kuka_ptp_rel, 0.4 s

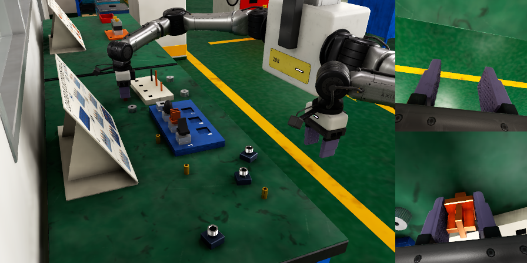R joints 84 56 -93 84 87 -81 44, 571 -399 34, 0 0 -100, -25 -97 0, 34. L joints 104 89 -96 136 96 -95 39, 322 391 149, 0 0 -100, -14 -99 0, 52. Torso joints 266. Base. Camera 951 906 630, -42 -76 -51, -88 48 0

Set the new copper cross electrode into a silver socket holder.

R: PTP_REL {A1 0.80, A2 0.14, A3 0.44, A4 0.34, A5 0.29, A6 -1.14, A7 0.13}
R: GRIP(0.0)
L: PTP_REL {A1 -0.01, A2 -0.08, A3 -0.01, A4 -0.03, A5 -0.01, A6 0.05, A7 0.04}
